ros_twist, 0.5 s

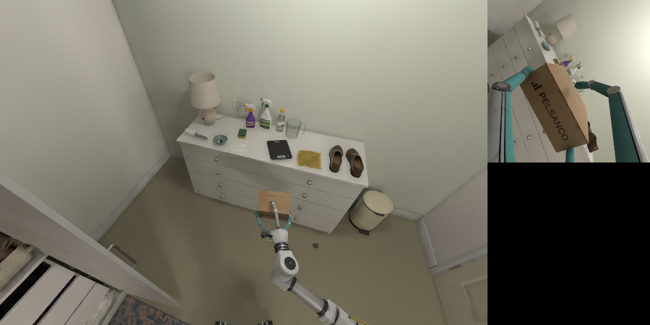R 615 -143 138, 99 9 -8, 12 -86 50, 132, tips 0 -89 201, 19 10 199, -90 56 195. Base. Head 0 46. Camera 89 -10 999, 69 0 -72, 0 -100 -1

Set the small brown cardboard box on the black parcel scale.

twist: {linear: {x: -0.005, y: -0.006, z: 0.003}, angular: {x: 0.00, y: -0.01, z: 0.00}}
gripper: {position: 0.117}
thumb: {thumb_x: 0.000, thumb_y: 0.000, thumb_z: 0.000}
index: {index_x: 0.000, index_y: 0.000, index_z: 0.000}
middle: {middle_x: 0.000, middle_y: 0.000, middle_z: 0.000}
cmd_vel: {linear: {x: 0.268, y: -0.157}, angular: {z: -0.066}}
head: {pan: 0.00, tilt: 0.00}
